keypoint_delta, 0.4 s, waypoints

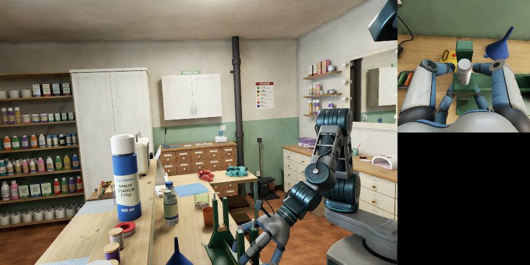R 114 446 631, -77 62 -19, 26 56 79, 50, tips 0 -38 158, 38 0 157, 0 31 158, -31 0 159. Base. Camera 564, -1 10 99, 100 6 0

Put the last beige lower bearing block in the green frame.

R501506501504509510496493488t500500500i500500500m500494498r507500498 B500500500
